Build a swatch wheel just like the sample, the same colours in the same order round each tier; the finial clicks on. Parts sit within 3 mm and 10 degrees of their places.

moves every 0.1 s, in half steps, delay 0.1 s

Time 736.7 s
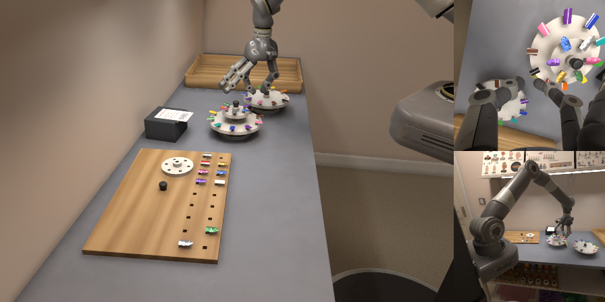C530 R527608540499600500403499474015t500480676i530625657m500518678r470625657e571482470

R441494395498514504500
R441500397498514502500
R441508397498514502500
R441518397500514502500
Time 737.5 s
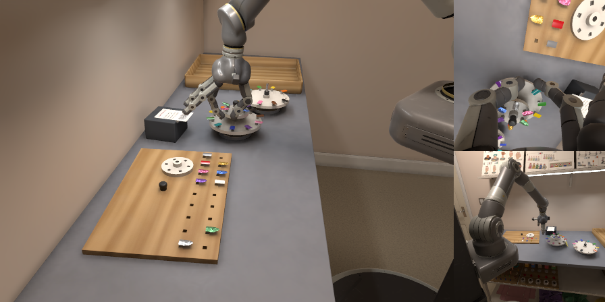C530 R501615494494600500400494496015t500480676i530625657m500518678r470625657e560483443

R450554410500512504500e468534454
R454548418500512504500e472534455
R465536438500508504500e478526465
R476526457500504502500
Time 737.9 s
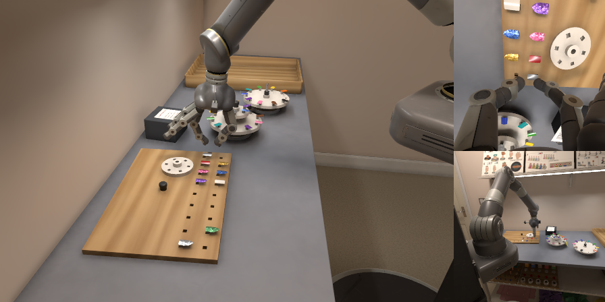C530 R490626475493600501400492506015t500480676i530625657m500518678r470625657e553490433

R489514479500502502500
hold
hold
R500498502
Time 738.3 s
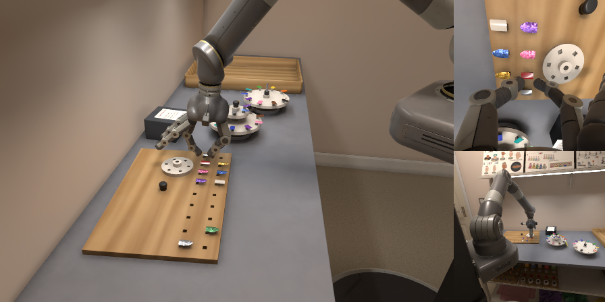C530 R488629471492600501401492507015t500480676i530625657m500518678r470625657e552491432

hold
R500512502
R500522502
R498524502
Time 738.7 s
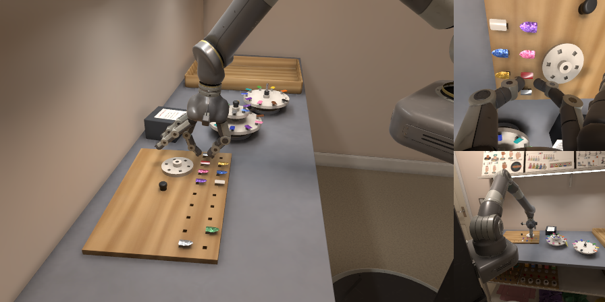C530 R488630471491600501401491507015t500480676i530625657m500518678r470625657e552492432

R500518500t500504500m500497500
R502510500t500505500m500496500
Rt500505500m500496500
R500502500t500505500m500496500
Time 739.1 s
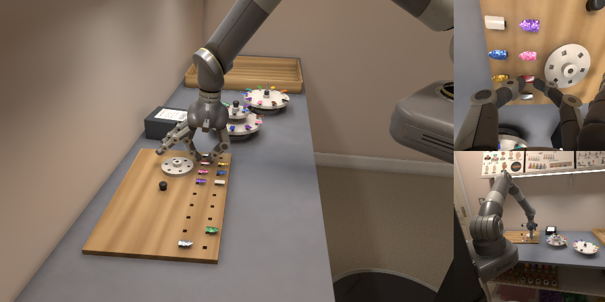C530 R487634472491600501401491507011t500482676i530625657m500516678r470625657e551494433

Rt500505500m500496500
Rt500501500m500496500
Rt500499500m500496500
Rt500503499i500499501m500498499r500500501
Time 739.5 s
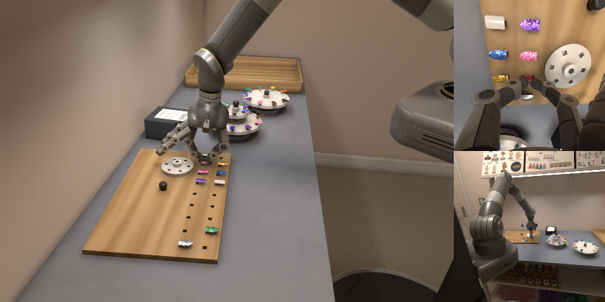C530 R488634472491600501401491507004t500485676i530625657m500512678r470625657e551494433

Rt500506498i500495504m500494497r500496504
R500500500i500493506m500494497r500493506
R500496500i500493506r500493506
R500488500i500492506r500492506
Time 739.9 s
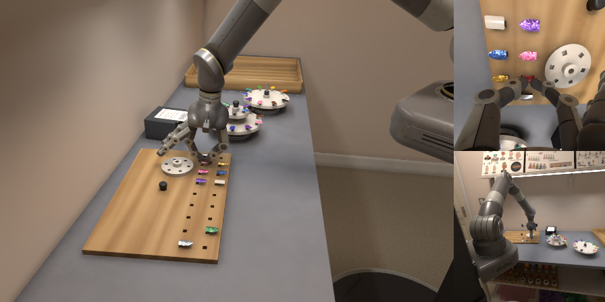C530 R487634472492600501401491507003t500485676i530620661m500512678r470620661e551494433

R500468502i500492506r500492506
R504448508i500492506r500492506
R517428527i500492505r500492505
R532418550498500498500i500493504r500493505
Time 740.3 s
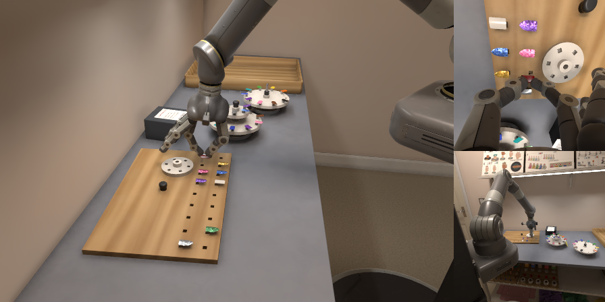C530 R488628472491600501401491507003t500485676i530612667m500512678r470612667e553490433

R552430576498500496500e535458528
R563452593500502496500i500495503r500495503
R567470603500502496500i500495503r500499500
R567478605500500496500
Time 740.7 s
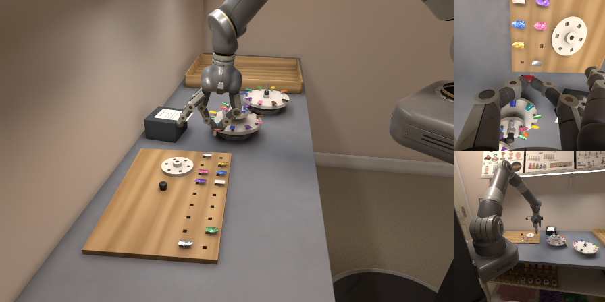C530 R498613488493600501401493508003t500485676i530605671m500512678r470605672e561480439

R571484605500500494500i500497501r500499500
R569482605r500497502
R567482605500500496500r500496502e517500551
R569482605500500496500e514506549
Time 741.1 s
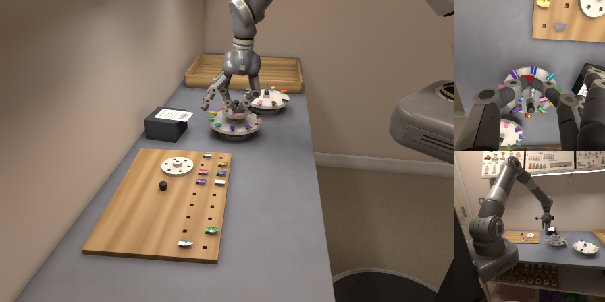C530 R513608511495600500400495508003t500485676i530600674m500512678r470603672e567477452

R569482605500500496500
R569484605500500496500
R569488605500500496500
R567496605502500496500
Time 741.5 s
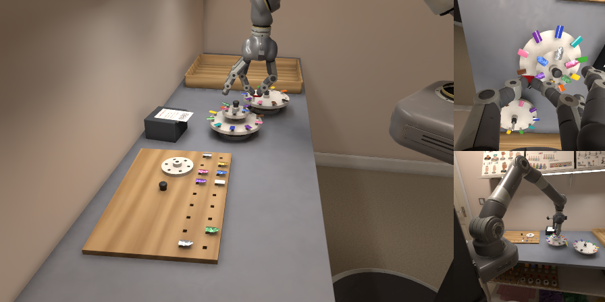C530 R531604537498600500400499507003t500486676i530600674m500512678r470600674e572480468

R569506605502500496500e511532562
R569514603500500496500e511540566
R567526603500500496500e513548571
R565534601e518554573
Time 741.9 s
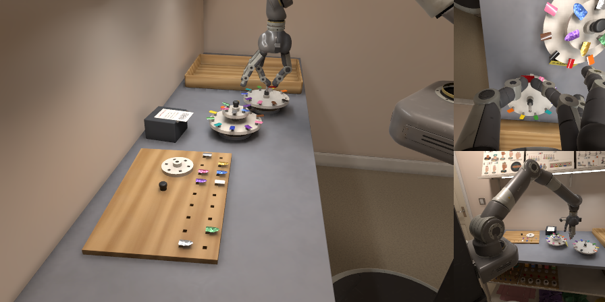C530 R546606561502600499400502507003t500486676i530600674m500512678r470600674e575489483

R565540597502500498500
R560540591502500498500
R548532572502500498500
R532522548
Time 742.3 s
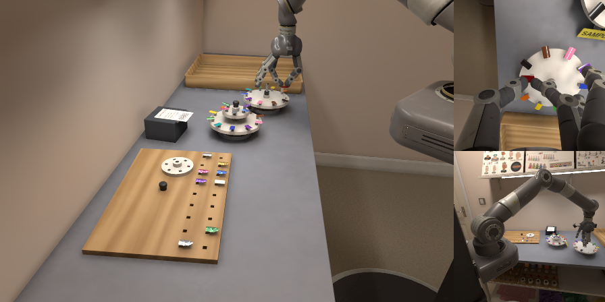C530 R560615582504600499400504507003t500486676i530600674m500512678r470600674e580502498

R515508523
R502502506
hold
hold
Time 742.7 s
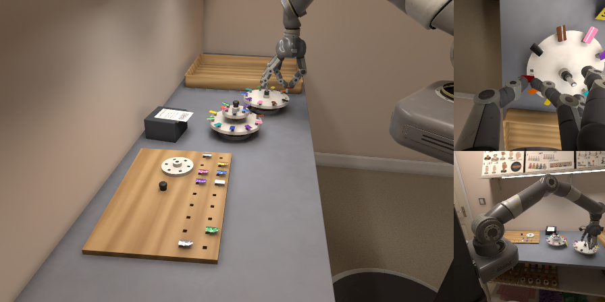C530 R563617586504600500400504507003t500486676i530600674m500512678r470600674e581504500

R500512498
R502524498
R502526498
R500520500
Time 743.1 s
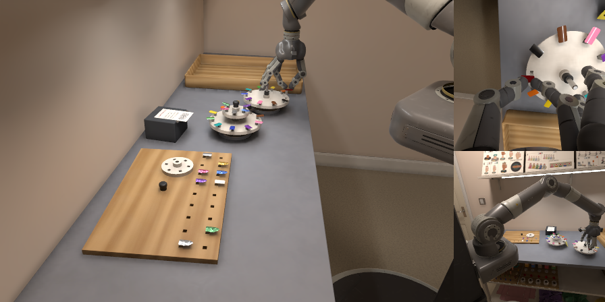C530 R563620586504600500400504507003t500486676i530600674m500512678r470600674e581506501

R500514500
R500512500
R500510500
R500510500
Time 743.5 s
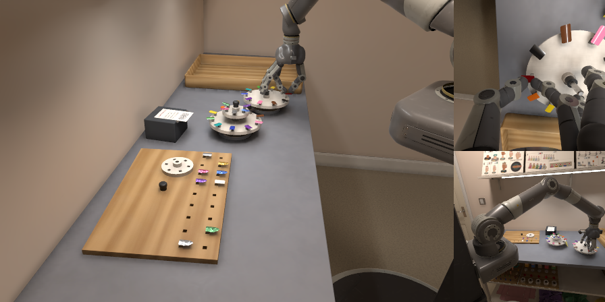C530 R563623586504600500400504507003t500486676i530600674m500512678r470600674e581508502

hold
hold
hold
Ri500501500
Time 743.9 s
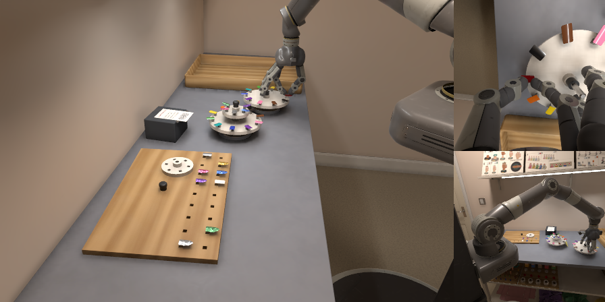C530 R563624586504600500400504507003t500486676i530600674m500512678r470600674e581508502

Rt500503498i500507497m500496498r500506497
Rt500498499i500515491m500502499r500516490
Rt500495500i500516489m500505500r500516490
Rt500494500i500516489m500506500r500516489
Ri500512490r500512491
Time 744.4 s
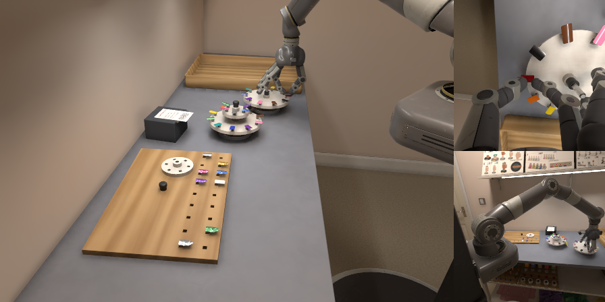C530 R563624586504600500400504507009t500483676i530615665m500515678r470615665e581508502

Rm500502500
Rt500499500
hold
hold
R500478498t500491500m500509500
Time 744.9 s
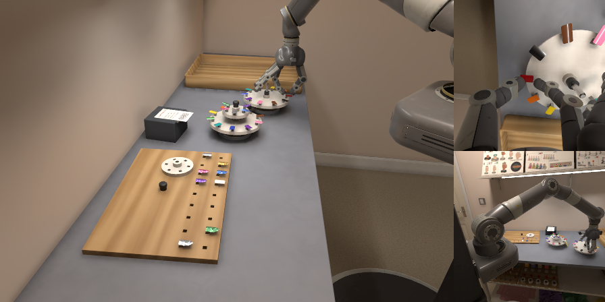C530 R563624586504600500400504507015t500480676i530624657m500518678r470623658e581508502

R496450494t500490500m500511500
R483426481t500491500m500509500e493456470
R470420461e484446457
R447436437e477444443
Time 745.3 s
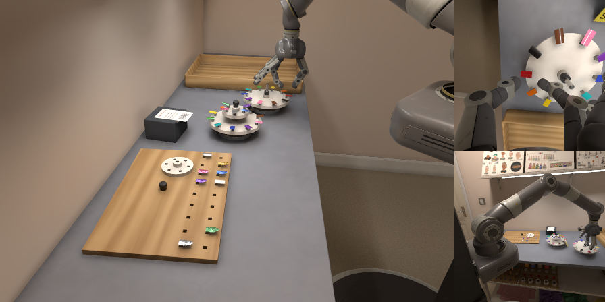C530 R561612583504600500400504507034t500471676i530624657m500528678r470623658e580498495

R432462415e471452437
R423486406e467464436
R421498404498498500500e467472438
R421504404e467480440
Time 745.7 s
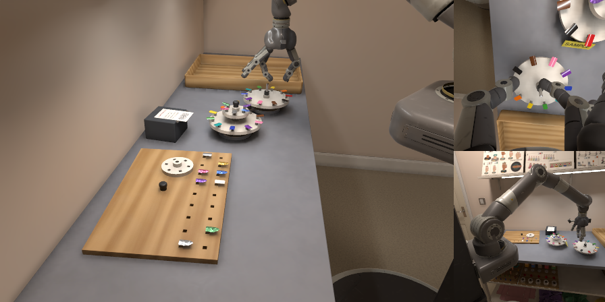C530 R548605567504600500400504507036t500470676i530624657m500528678r470623658e575490484

R423506404e469482439
R421506404500500502500e473484441
R421504404e473488441
R423504404e473494443
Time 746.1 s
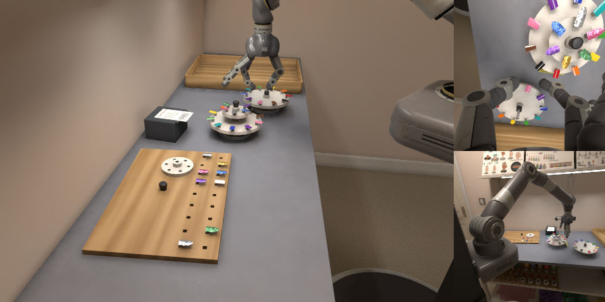C530 R528606543503600500400503507036t500469676i530624657m500528678r470623658e566485467

R421506404e475498445
R421506404e475502445
R423504404498498502500e475504445
R421504404
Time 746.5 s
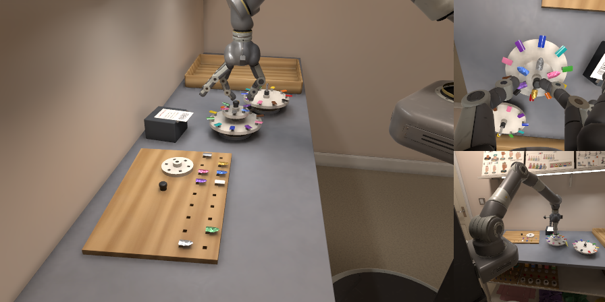C530 R511607521503600500400503506036t500469676i530624657m500528678r470623658e561485454

R421506404
R421506404
R423506404500500502500
R423504404
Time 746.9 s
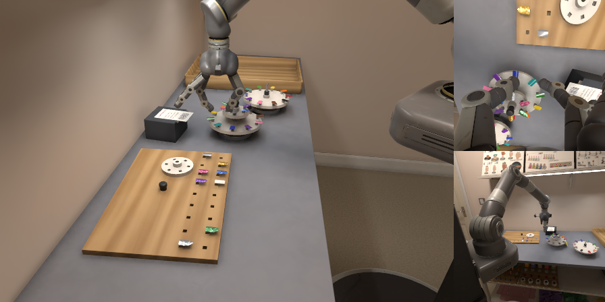C530 R495609502502600500400502506036t500469676i530624657m500528678r470623658e557488446

R421506404e476528449
R423514406500498502500e472536451
R426524410
R438546421
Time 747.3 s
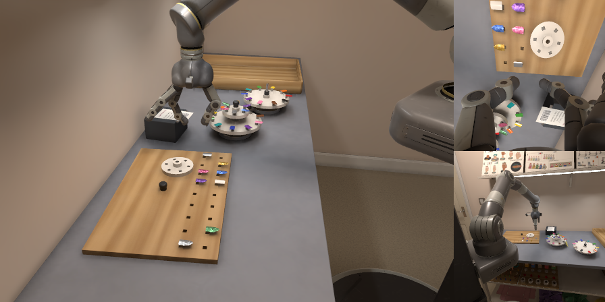C530 R476611478501600500400501505036t500469676i530624657m500528678r470623658e549497433

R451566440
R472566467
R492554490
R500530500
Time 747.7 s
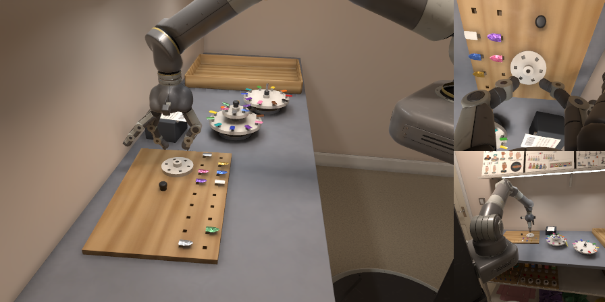C530 R467623467502600500400501505036t500469676i530624657m500528678r470623658e545506430

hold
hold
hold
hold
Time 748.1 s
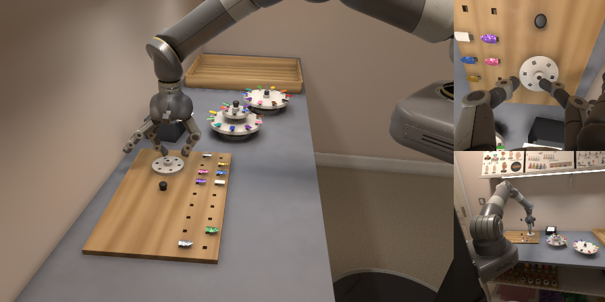C530 R466627467501600500400501505036t500469676i530624657m500528678r470623658e544508431

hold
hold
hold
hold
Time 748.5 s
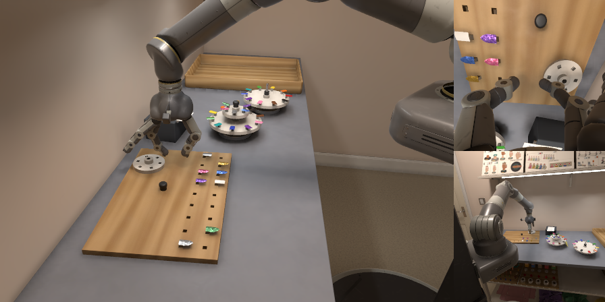C530 R467627467500600500400500505036t500469676i530624657m500528678r470623658e544508431

R494500502500486500500
R484500503500470500500
R474500505500452500500
R466500504500436500500
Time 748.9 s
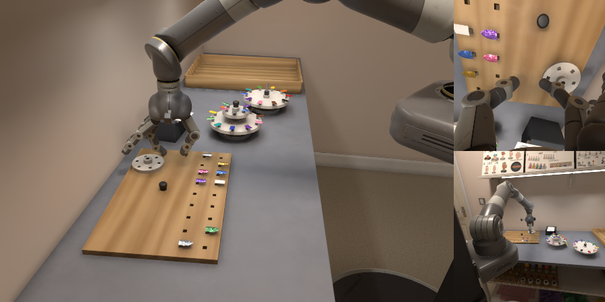C530 R465627467501600500400501494036t500469676i530624657m500528678r470623658e544509433

R462500506500430500500e493534524
R464500506498434502500e491536522
R470500503498448502500e493530520
R480498503500464500500
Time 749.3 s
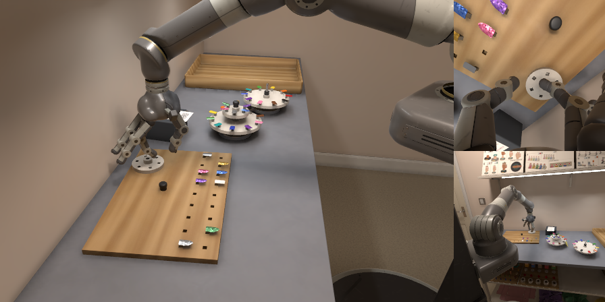C530 R456627468500600500419500442036t500469676i530624657m500528678r470623658e541518439

R492500502500482500500
hold
R500500500
hold
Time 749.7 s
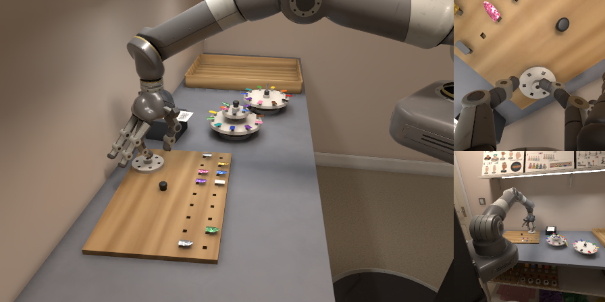C530 R454627469500600500427500432036t500469676i530624657m500528678r470623658e541520440

R498500500500496500500
R484500503500478500500
R470500503500460500500
R464500506500452500500
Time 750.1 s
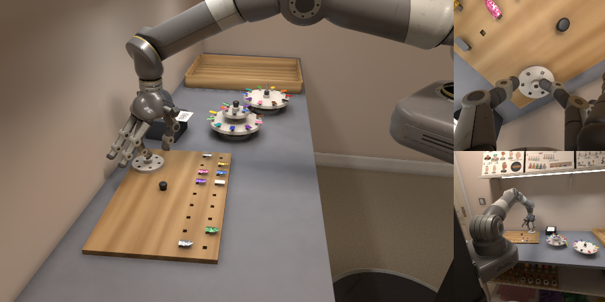C530 R452627469500600500435500424036t500469676i530624657m500528678r470623658e540525443

R466500506500454500500
R478500505500470502500
hold
R498498500
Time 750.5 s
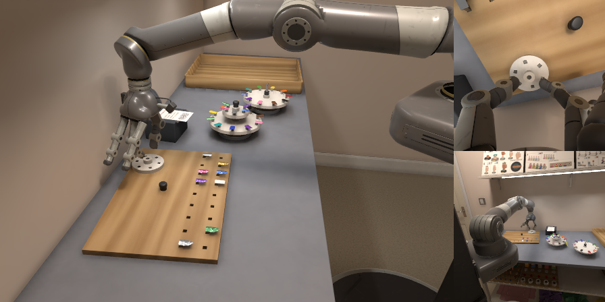C530 R446627470500600500458500409036t500469676i530624657m500528678r470623658e539535446

hold
hold
R500520500
R500536500
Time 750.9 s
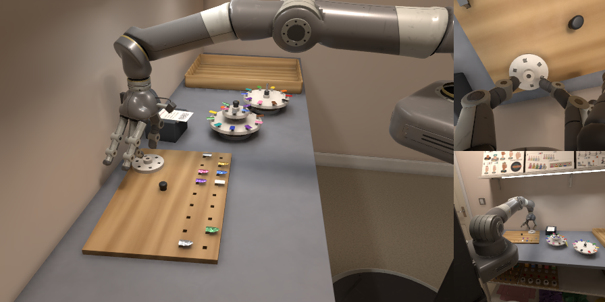C530 R446627470500600500458500409036t500469676i530624657m500528678r470623658e539536446

R500538500
R500524500
R502510500
R500502500
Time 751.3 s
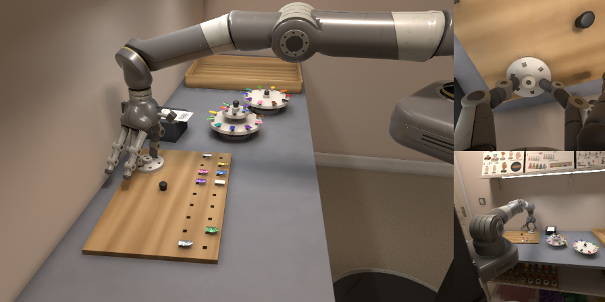C530 R446634470500600500458500409036t500469676i530624657m500528678r470623658e539541447

hold
Rt500504500m500496500
Rt500512500m500488500
hold
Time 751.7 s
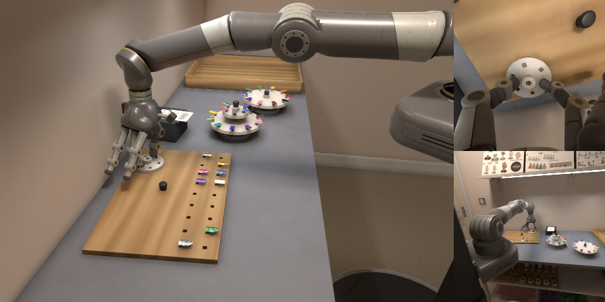C530 R446634470500600500458500409032t500471676i530624657m500527678r470623658e539541447

Rt500511500m500489500
Rt500499499i500500501m500498498r500501499
Rt500501498i500497503m500494496r500497503
Ri500493506m500493496r500492506
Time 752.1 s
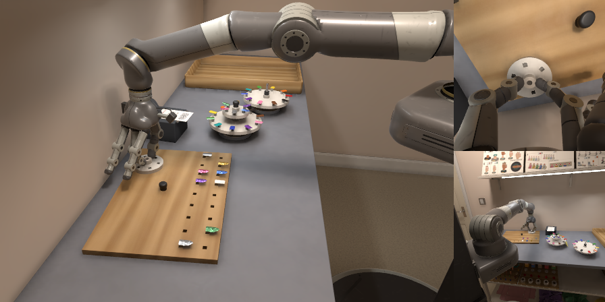C530 R446634470500600500458500409021t500477676i530625656m500521678r470623659e539541446

Rt500506498i500493506m500490497r500490508
Ri500492506m500491498r500492506
Ri500492506r500492505
Ri500492506r500492505
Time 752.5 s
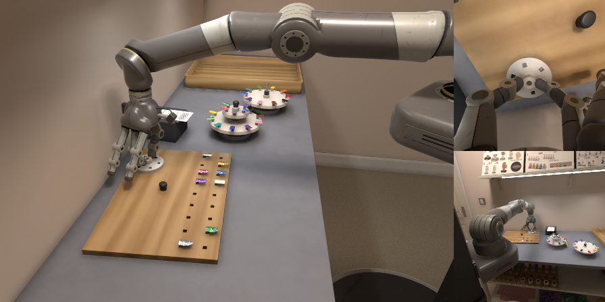C530 R446634470500600500458500409020t500477675i530616664m500520678r470613667e539542446

Ri500492505r500492505
R500496500i500492505r500492505
R500488502i500492505r500492504
R502470502i500492505
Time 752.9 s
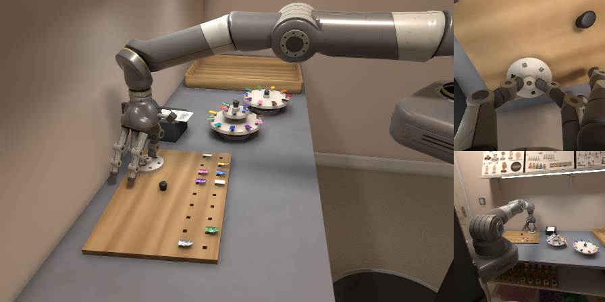C530 R446634470500600500458500409019t500477675i530606670m500520678r470603673e539541446

R506452508500502500500i500492504r500496502
R523436527500506500500i500495502r500496502
R543432552500512500500
R560440573500518500500i500496501
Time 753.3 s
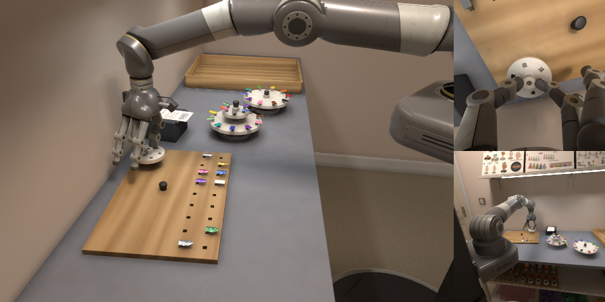C530 R448625472500600500456500410019t500477675i530598675m500520678r470598675e540529446

R572458587500520498500
R577470592500522498500
R579476594500524498500e529444529
R579476594500522498500e529454529
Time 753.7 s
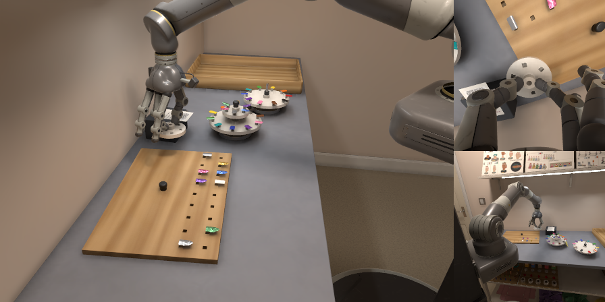C530 R463614491499600500443500418019t500477675i530594676m500520678r470596676e547509453

R577476594500522500500e530458535
R579478594500524500500
R579478596502524498500
R579478594500522498500
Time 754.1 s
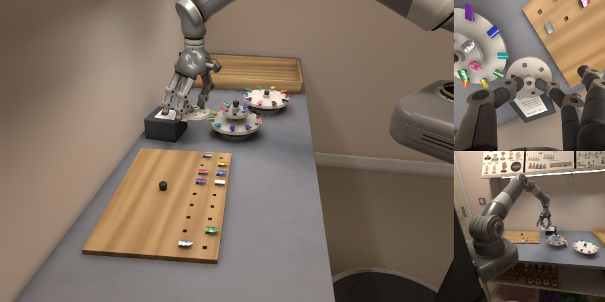C530 R481609512499600500429499429019t500477675i530594676m500520678r470595676e554498460

R577478594500522498500
R579476596500524498500
R579478594500522498500e528492537
R579484594500522500500e526498539
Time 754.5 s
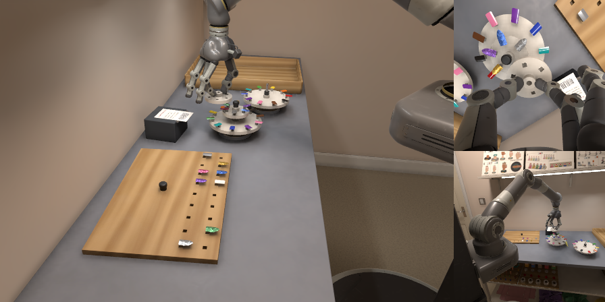C530 R498604533500600500418500443019t500477675i530594676m500520678r470595676e561494469

R577488594500524500500
R579492596500524500500
R579498596502522500500
R581504596502522500500
